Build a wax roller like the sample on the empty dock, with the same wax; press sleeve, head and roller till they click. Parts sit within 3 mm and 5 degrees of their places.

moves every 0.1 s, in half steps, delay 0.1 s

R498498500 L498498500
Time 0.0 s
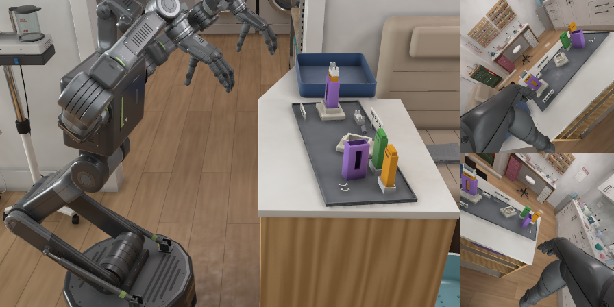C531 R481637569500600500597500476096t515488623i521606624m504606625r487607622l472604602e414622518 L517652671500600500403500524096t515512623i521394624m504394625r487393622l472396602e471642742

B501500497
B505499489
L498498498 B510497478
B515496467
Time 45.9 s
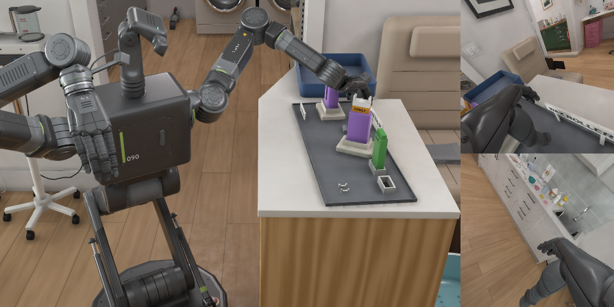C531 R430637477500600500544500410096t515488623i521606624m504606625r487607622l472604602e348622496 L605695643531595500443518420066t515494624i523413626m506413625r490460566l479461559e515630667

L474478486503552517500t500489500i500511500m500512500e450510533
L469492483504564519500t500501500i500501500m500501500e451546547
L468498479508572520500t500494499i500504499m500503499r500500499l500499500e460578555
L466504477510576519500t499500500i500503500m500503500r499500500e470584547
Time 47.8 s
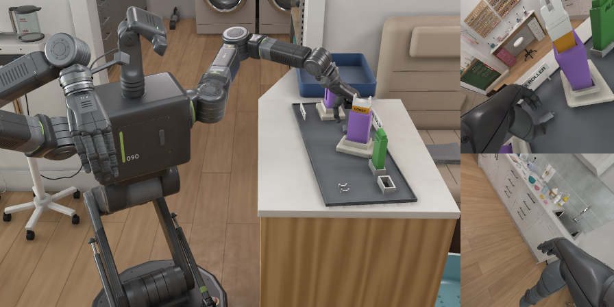C531 R430637477500600500544500410096t515488623i521606624m504606625r487607622l472604602e348622496 L590701634500600500401500511033t515477624i523429625m506430625r491460566l479461560e501651682

L498512498500498500500t500495500i500504500m500504500
L499526496
L499534496500498500500t500495500i500504500m500504500
L499532496t500495500i500504500m500504500
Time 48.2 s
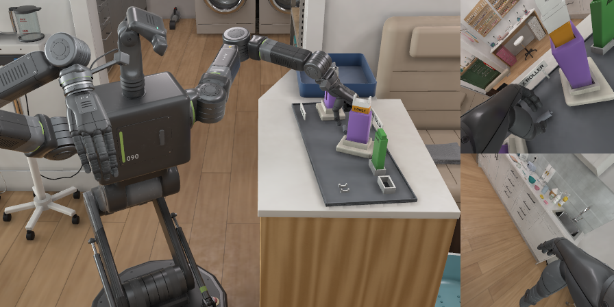C531 R430637477500600500544500410096t515488623i521606624m504606625r487607622l472604602e348622496 L590705634500600500401500510025t515473624i523433625m506433625r491460566l479461560e501651682

L498520498t500496500i500504500m500504500
Lt500496500i500504500m500504500
Lt500495500i500504500m500504500
Lt500495500i500504500m500504500
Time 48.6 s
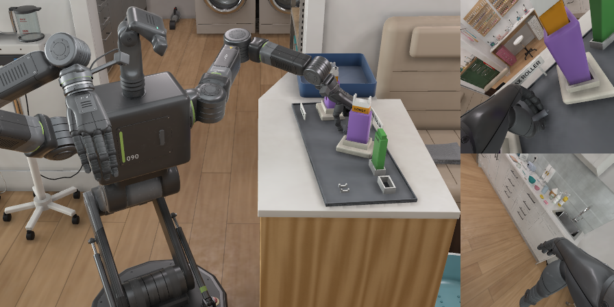C531 R430637477500600500544500410096t515488623i521606624m504606625r487607622l472604602e348622496 L590708634500600500400500510016t515469625i524437625m506438625r491460566l479461560e502652682

Lt500494499i500504500m500504500
Lt500494499i500504500m500505500
Lt500498499i500501500m500501500
Lt500492498i499503499m500503498r500500499l500500499
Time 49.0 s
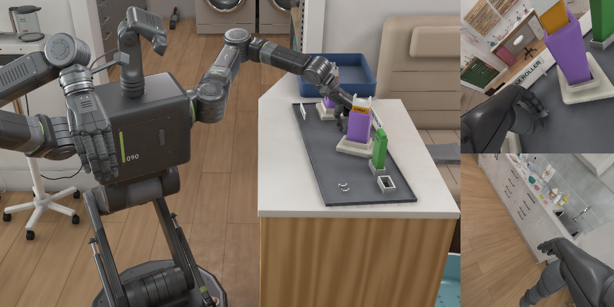C531 R430637477500600500544500410096t515488623i521606624m504606625r487607622l472604602e348622496 L590708634500600500400500510011t515466625i524441626m507441626r491460566l479461560e502652682

Lt501485495i499506497m499506496r500500497l501500497
Lt502481494i499508497m499508496
Lr500500497l501499497
Lr500500497l501500497
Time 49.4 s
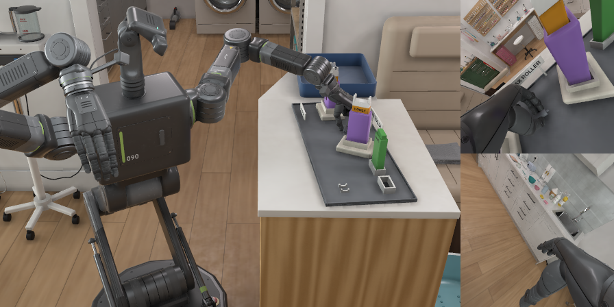C531 R430637477500600500544500410096t515488623i521606624m504606625r487607622l472604602e348622496 L590708634500600500400500510009t515465624i524441625m506441625r491460563l479461557e502652682

Ll500500498
Li498508497r500500497l500500498
L500496498
L500490498r499500497l500499498
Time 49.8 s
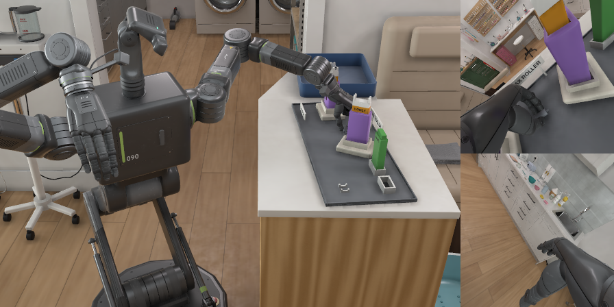C531 R430637477500600500544500410096t515488623i521606624m504606625r487607622l472604602e348622496 L590708634500600500400500510008t515464624i524441625m506441625r491460560l479460554e502652682

L498480498
L498460498
L498438498r500499499l500499498e496488499
L499418496500498500500e499482496
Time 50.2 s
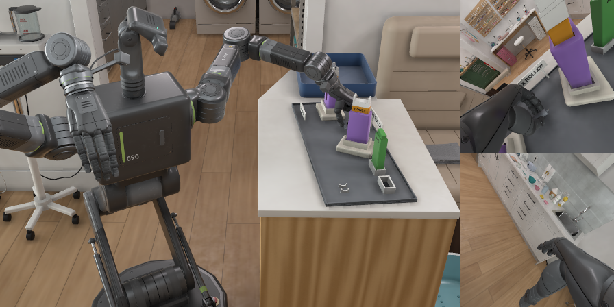C531 R430637477500600500544500410096t515488623i521606624m504606625r487607622l472604602e348622496 L590701634500600500400500510008t515464624i523441625m506441625r490460557l478459552e501650681

L500406492500494500500e507492495
L501400484500484500500t501483494r500498499e528510494
L502398472496472499500e546508487
L503398458494456499500e555474473
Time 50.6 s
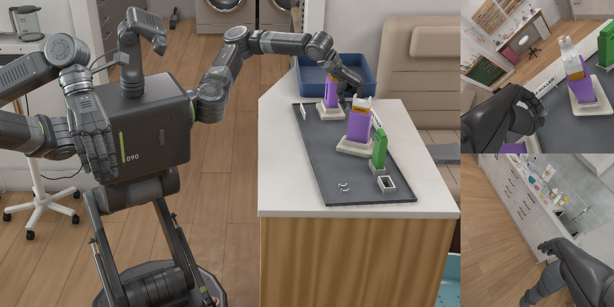C531 R430636477500600500544500410096t515488623i521606624m504606625r487607622l472604602e348622496 L591682631500600499400500499008t515464624i523441625m506441625r490458556l478459551e506650680

L506396444494442499500
L504402433494432499500
L504412429492428498500
L504432429493426496500e557420420
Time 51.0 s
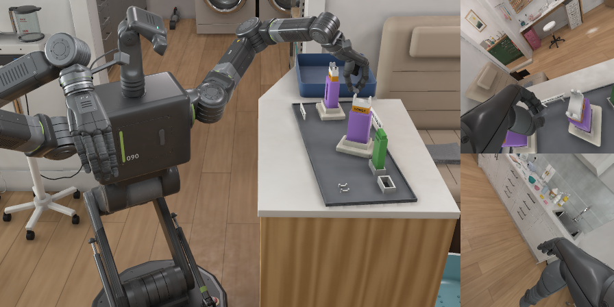C531 R430637477500600500544500410096t515488623i521606624m504606625r487607622l472604602e348622496 L591665621502600495407500462008t515464624i523441625m506441625r490458556l478459551e515641673

L506456432493426494500e548420414
L503476435493432494500e530416412
L502490443493440494500e525430419
L501500455497452495500
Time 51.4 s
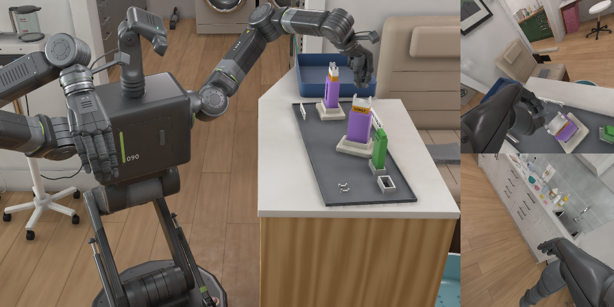C531 R431637477500600500544500410096t515488623i521606624m504606625r487607622l472604602e348622496 L593657608508599493435500424008t515464624i523441625m506441625r490458556l478459551e525625656

L500510469499468496500
L499512484498482498500
hold
hold
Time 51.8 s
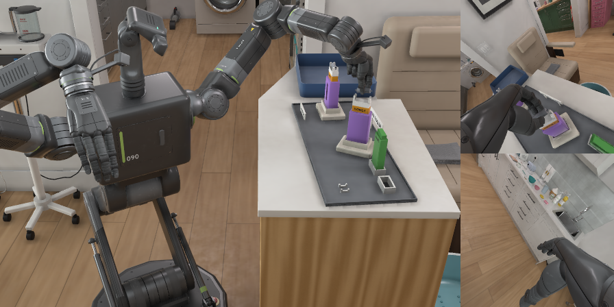C531 R431637477500600500544500410096t515488623i521606624m504606625r487607622l472604602e348622496 L593659603512599494453500412008t515464624i523441625m506441625r490458556l478459551e529619647

hold
hold
L498500498500504500500
L498504498500506500500
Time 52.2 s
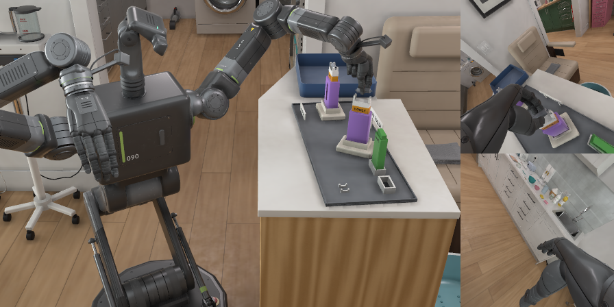C531 R431637477500600500544500410096t515488623i521606624m504606625r487607622l472604602e348622496 L593659603512599494453500412008t515464624i523441625m506441625r490458556l478459551e529619647

L498508500
L498510500
L496506499504502503500e499496496
L496502501505500507500e495486487
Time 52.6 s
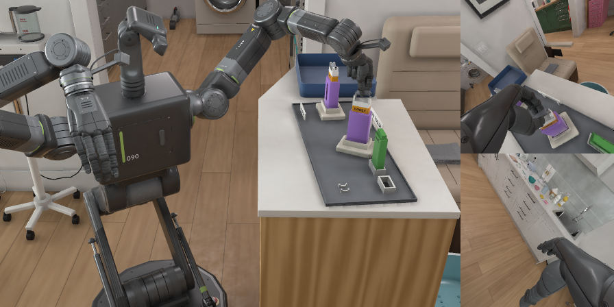C531 R431637477500600500544500410096t515488623i521606624m504606625r487607622l472604602e348622496 L593661603511599494450500413008t515464624i523441625m506441625r490458556l478459551e529620647

L496502501506500509500e494480480
L498504500506500511500
L500506498506500511500e506488481
L503508496506500511500
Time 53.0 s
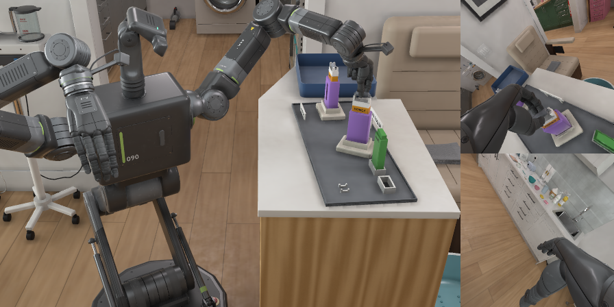C531 R430637477500600500544500410096t515488623i521606624m504606625r487607622l472604602e348622496 L593662603505600497450500413008t515464624i523441625m506441625r490458556l478459551e528617645

L503510496505500507500
L501510496503500505500
L498504498
L498500500
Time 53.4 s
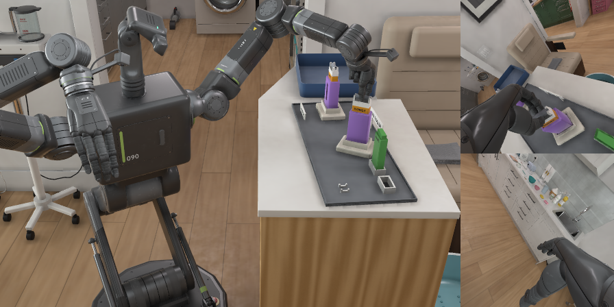C531 R431637477500600500544500410096t515488623i521606624m504606625r487607622l472604602e348622496 L594664603500600500450500413008t515464624i523441625m506441625r490458556l478459551e530616642

hold
hold
hold
hold
L498504500i499509497m500509496r499499499
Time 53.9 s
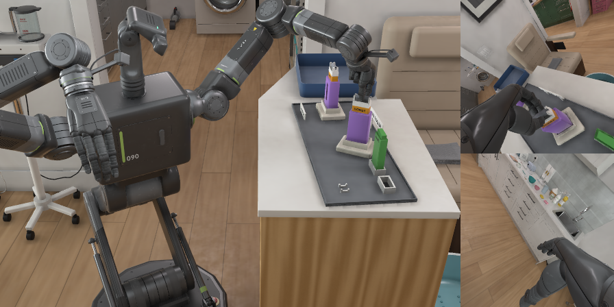C531 R431637477500600500544500410096t515488623i521606624m504606625r487607622l472604602e348622496 L594665603500600500450500413008t515464624i523441625m506441625r490458556l478459551e530616641

L498510500t501481493i499510497
L498514500
L498520498
L498520498
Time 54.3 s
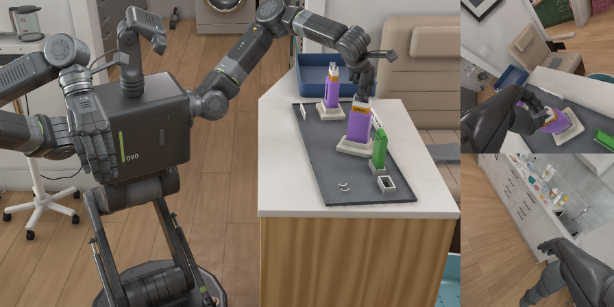C531 R430637477500600500544500410096t515488623i521606624m504606625r487607622l472604602e348622496 L593665603501600500450500413008t515464624i524441625m507441625r489457556l478459551e531617642

hold
Lt502480492i498509496
hold
hold
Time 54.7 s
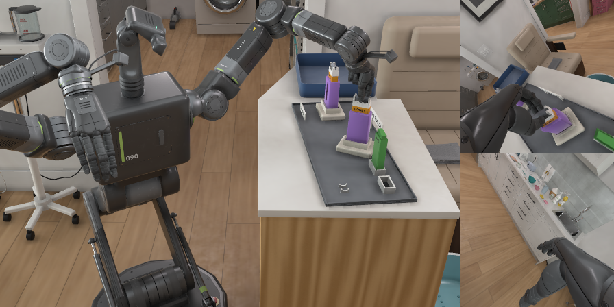C531 R430637477500600500544500410096t515488623i521606624m504606625r487607622l472604602e348622496 L593665603501600500450501413008t515464624i524441625m507441625r489457556l478459551e531617642

L500522500t502479492i498510497m499510496
L500526500t502478492i498511497m499511496
hold
Lt502478491
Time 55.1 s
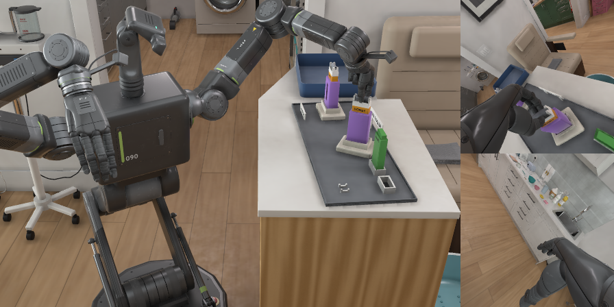C531 R430637477500600500544500410096t515488623i521606624m504606625r487607622l472604602e348622496 L593666603501600500450501413008t515464624i524441625m507441624r489457556l478459551e531617642

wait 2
L500530498t502476490i498512495m499511495
L500534498m499512495
L500534498
hold
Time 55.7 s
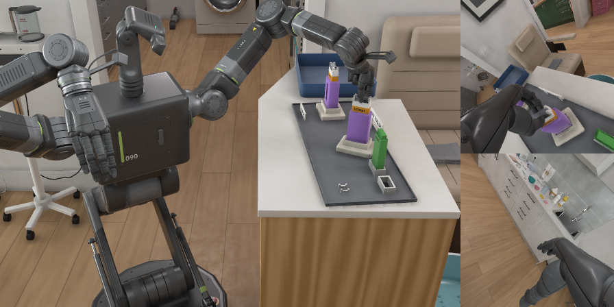C531 R430637477500600500544500410096t515488623i521606624m504606625r487607622l472604602e348622496 L593666603502600500450501413008t515464624i524441625m507441624r489457556l478459551e531617642

hold
L500538498t503473489i497513496
L500542498
Lt503473488i497513495
Lm498512496
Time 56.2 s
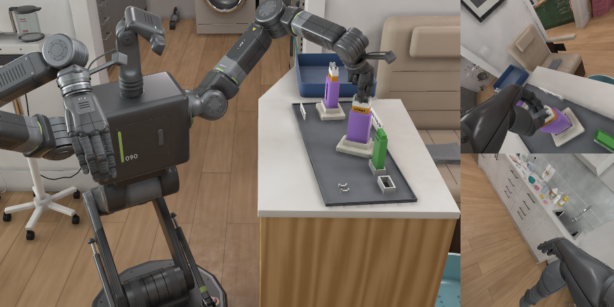C531 R429637477500600500544500410096t515488623i521606624m504606625r487607622l472604602e348622496 L593666603503600500451502413008t515464624i524441625m507441623r489457556l478459551e531617642

L502542498
hold
L500542498
hold
hold
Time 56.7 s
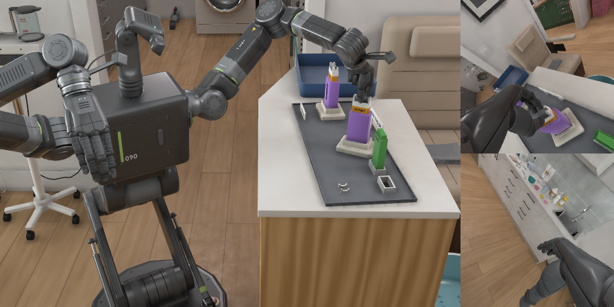C531 R429637477500600500544500410096t515488623i521606624m504606625r487607622l472604602e348622496 L593666603503600500450502413008t515464624i523441625m506441623r489457556l478459551e531618642

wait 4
L500544498
L500546498
hold
hold
L500548498t504471487i498514495m499513495
hold
L500550498
hold
hold
L500522498t502485495i499507498m500507498
L500498498t500501500i500501500m500501500
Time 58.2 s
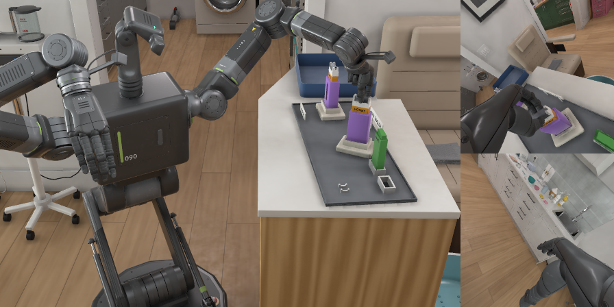C531 R429637477500600500544500410096t515488623i521606624m504606625r487607622l472604602e348622496 L593666603503600500450502413008t515464624i523441625m505442623r489457556l478459551e531618642

L500492498i500499500m500499500
Lt500501500i500498500
L496494499t500501500i500498500m500498500
Li500498500m500498500
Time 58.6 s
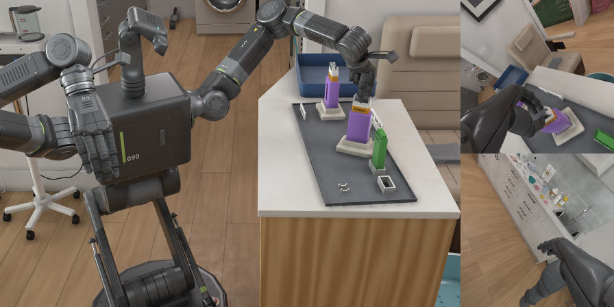C531 R431637477500600500544500410096t515488623i521606624m504606625r487607622l472604602e348622496 L594666603500600500450500413012t515467624i523440625m505440624r489457556l478459551e531617642

L498492500t500501500
L498488500t500503500r500501501l500501501
L498482500i500499500m501499501r500501502l501502503
L498480498i501498500m501498501r500502506l501502505
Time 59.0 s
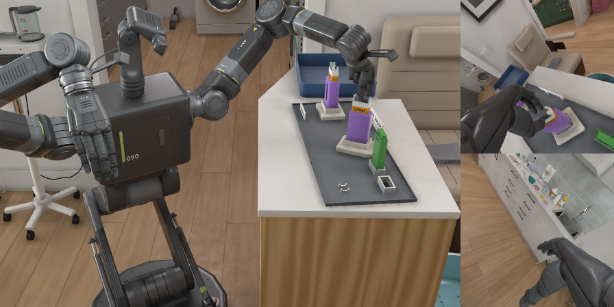C531 R430636477500600500544500410096t515488623i521606624m504606625r487607622l472604602e348622496 L594664603500600500450500413016t514468624i523438625m505438624r490457556l478459551e530617642

L498484498t501501500m501498501r500501504
L498490498
Lr501502503l500500502
Lt500501500m500499500r501502503
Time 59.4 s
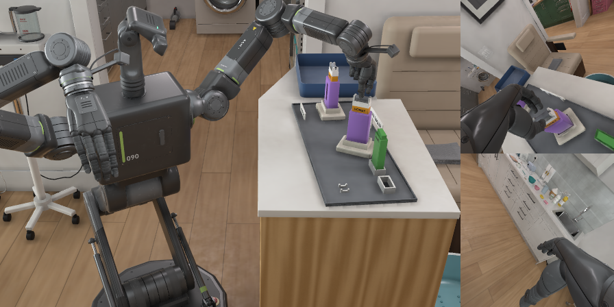C531 R430637477500600500544500410096t515488623i521606624m504606625r487607622l472604602e348622496 L594661603500600500450500413020t515470624i524436625m506436625r490459561l479461556e530616641

Lr500501503l500500502
hold
Lr500499501l500500502
Lr500499501
Lr500499501
L496498501
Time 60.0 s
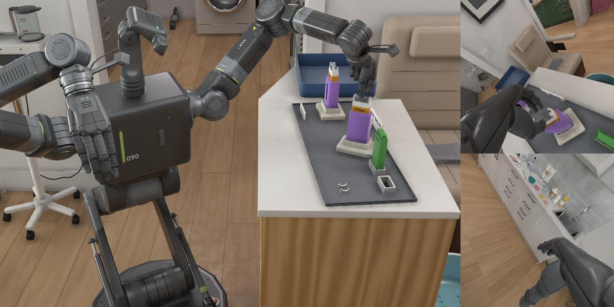C531 R431637477500600500544500410096t515488623i521606624m504606625r487607622l472604602e348622496 L594661603500600500450500413021t515471624i524436625m506435625r490460565l478461559e530616641

Lr500500501
Ll501500500
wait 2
Lt500496500i500504500m500504500
hold
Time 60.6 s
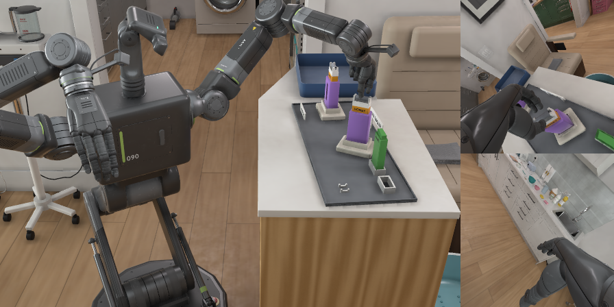C531 R431637477500600500544500410096t515488623i521606624m504606625r487607622l472604602e348622496 L593661603500600500450500413021t515471624i524436625m506435625r490460566l479461559e530616641

Lt500496500i500504500m500504500
Lt500497500i500504500m500504500
Lt500497500i500504500m500504500
Lt500497500i500504500m500504500
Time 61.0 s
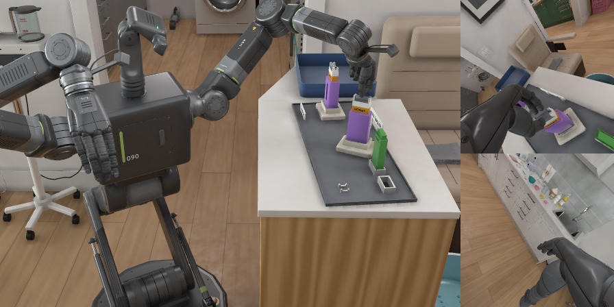C531 R431637477500600500544500410096t515488623i521606624m504606625r487607622l472604602e348622496 L593661603500600500450500413010t515466624i524441625m506441625r490460566l479461559e530616641

Lt500497500i500504500m500504500
Lt500497500i500504500m500504500
Lt500496500i500505500m500504500
Lm500504500
